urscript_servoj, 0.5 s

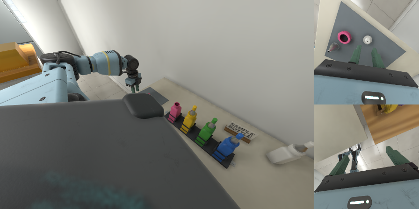R joints 124 80 -87 129 -80 100 -130, 352 -363 251, 0 -1 -100, 0 -100 1, 110. L joints 123 101 -114 94 87 -77 -65, 309 648 82, -1 1 -100, 86 51 -1, 32. Torso joints 446. Base. Head 58 47. Camera 133 69 560, 36 59 -73, 85 -52 0
servoj([2.1576, 1.3978, -1.5215, 2.2565, -1.3891, 1.7435, -2.2672]) # right
rq_move(0) # right
servoj([2.1393, 1.7583, -1.9917, 1.6366, 1.5112, -1.3492, -1.1423]) # left
rq_move(182) # left
set_torso([0.446])
set_base([0.000, 0.000, 0.0000])
set_head([1.0196, 0.8117])

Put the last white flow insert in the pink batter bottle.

servoj([2.1290, 1.7650, -1.9949, 1.6128, 1.5122, -1.3260, -1.1585]) # left
